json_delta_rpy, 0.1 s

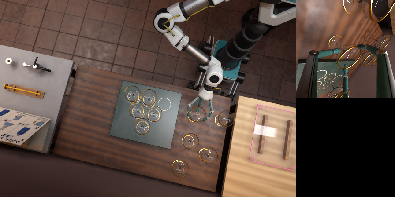R 561 -192 94, 61 0 -79, 79 0 61, 73, tips 0 -28 200, 44 25 200, -44 25 200. Base. Camera 780 -413 1517, -16 -5 -99, -28 96 -1

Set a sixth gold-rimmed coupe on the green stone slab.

{"arm": {"grip": 0.33}}
